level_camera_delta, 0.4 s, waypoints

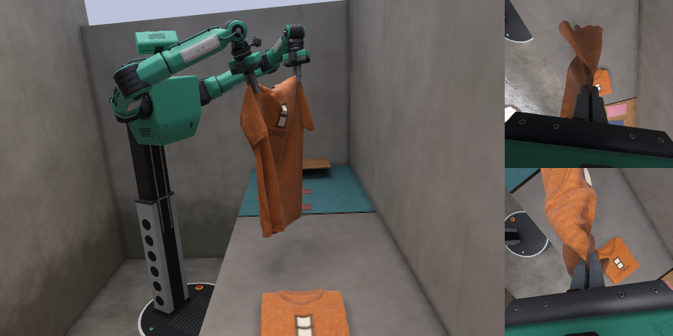R 1 97 1315, 25 96 15, 84 -14 -53, 3. L 189 95 1618, -1 96 -28, 84 -14 -52, 3. Base. Camera 840, -2 28 96, 100 8 0

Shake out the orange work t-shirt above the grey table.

R492500543503510504497 L516500525508510499497 B500500500
